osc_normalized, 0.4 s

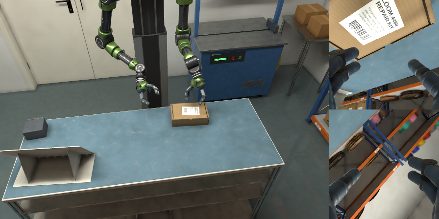R 430 -48 985, 89 44 -9, -29 72 63, 70, tips 0 -44 146, 12 43 147, -12 43 147. L 485 209 968, 34 -25 -91, 69 72 7, 70, tips 0 44 145, 12 -44 146, -12 -43 147. Base. Camera 1662 -117 2055, -72 8 -69, 14 99 -3

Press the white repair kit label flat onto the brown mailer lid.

[0.000, 0.000, 0.000, 0.000, 0.000, 0.000, -0.11, 0.000, 0.000, 0.000, 0.000, 0.000, 0.000, 0.000, 0.000, 0.000, -0.031, 0.407, 0.150, 0.000, 0.000, 0.000, -0.12, 0.000, 0.000, 0.000, 0.000, 0.000, 0.000, 0.000, 0.000, 0.000, 0.000, 0.000, 0.000]
